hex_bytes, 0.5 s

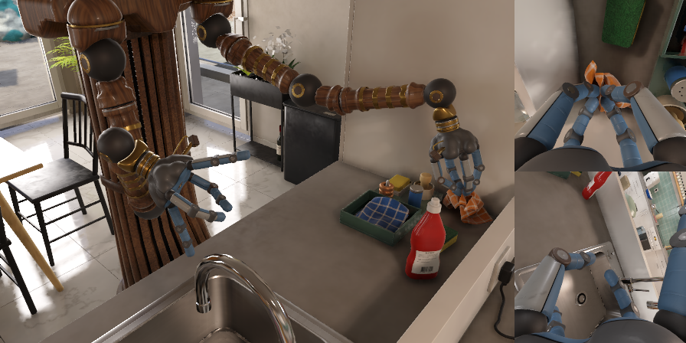R -95 552 828, 84 47 -27, -22 -15 -96, 29, tips 0 -25 179, 146 0 157, 0 24 178, -143 0 160. L 569 658 1070, 30 91 -27, -95 29 -8, 9, tips 0 14 177, 13 0 178, 0 -15 177, -13 0 177. Base. Camera 1686, -1 48 88, 100 3 0

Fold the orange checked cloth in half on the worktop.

7F57F7808800800800D918008008008008008008008008008008008008347BC73D800800800FFF800800800800800800800800800800800800800800800
